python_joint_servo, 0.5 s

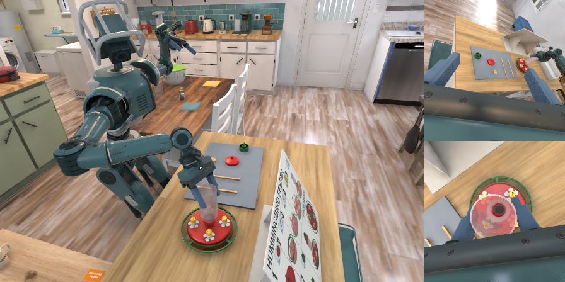R joints 95 85 -92 105 -111 77 55, 463 -509 156, 38 -26 -89, -56 -83 1, 57. L joints 26 77 44 137 -64 79 43, 293 244 439, 71 -59 -38, -49 -80 34, 110. Torso joints 406. Base. Camera 542 -1076 718, -9 84 -53, 100 8 -4
right.servo_j([1.662, 1.487, -1.603, 1.826, -1.937, 1.350, 0.963])
right.gripper.move(0.057)
left.servo_j([0.449, 1.344, 0.762, 2.392, -1.113, 1.384, 0.748])
left.gripper.move(0.110)
torso.move(0.406)
base.move(0.000, 0.000, 0.000)

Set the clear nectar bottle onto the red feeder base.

right.servo_j([1.640, 1.487, -1.613, 1.828, -1.948, 1.323, 0.975])
right.gripper.move(0.047)
